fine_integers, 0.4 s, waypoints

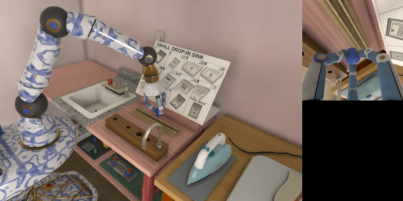R 447 -327 840, 19 -16 -97, 44 -87 23, 26, tips 0 -20 146, 17 11 145, -19 12 146. Base. Camera -183 -779 1340, 68 53 -51, 65 -76 6
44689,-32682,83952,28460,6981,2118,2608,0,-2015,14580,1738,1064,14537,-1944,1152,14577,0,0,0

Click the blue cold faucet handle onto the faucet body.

48833,-18321,84962,26327,11716,3258,1158,0,169,13435,-873,-439,12811,795,-460,12812,-1,2,-1
